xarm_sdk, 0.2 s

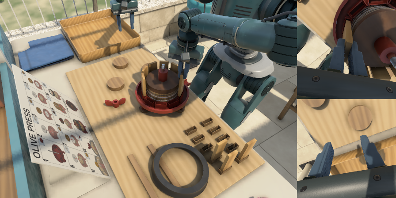R 390 -331 222, 0 0 -100, 98 -18 0, 47. L 349 53 190, 1 0 -100, 58 -81 0, 9. Base. Camera 768 524 694, -35 -61 -71, -86 51 -1
right.set_servo_cartesian([390.3, -330.9, 221.6, 179.9, -0.2, 79.9])
right.set_gripper_position(364)
left.set_servo_cartesian([349.0, 53.3, 190.2, 179.8, -0.2, 35.5])
left.set_gripper_position(67)
base.move(0.0, 0.0, 0.0)

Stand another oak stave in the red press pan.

right.set_servo_cartesian([390.2, -330.9, 221.4, 179.9, -0.2, 79.9])
left.set_servo_cartesian([349.5, 53.4, 181.0, 179.8, -0.2, 36.0])
left.set_gripper_position(0)
base.move(-0.2, -0.1, 0.0)
